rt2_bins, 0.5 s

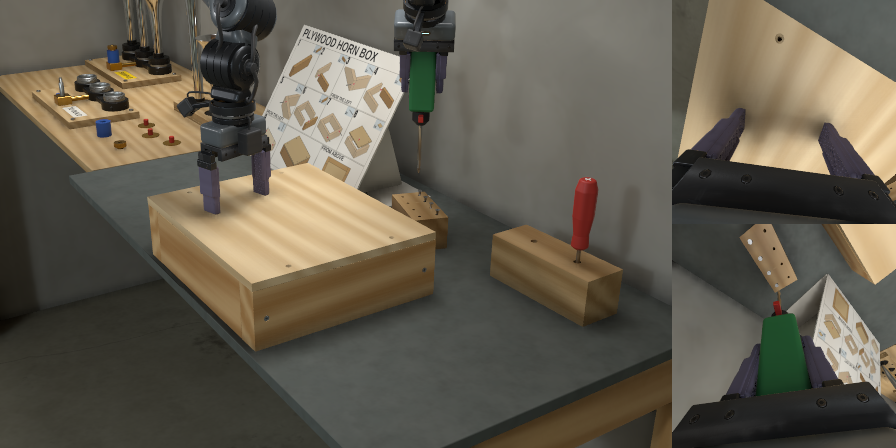R 657 -97 255, 23 25 -94, -72 69 0, 46. L 330 -30 113, 0 0 -100, 98 18 0, 94. Base. Camera -329 -1126 612, 57 72 -40, 79 -62 0

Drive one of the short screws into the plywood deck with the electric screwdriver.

0 130 129 120 128 129 127 156 128 128 128 128 128 128 0 128 128 128
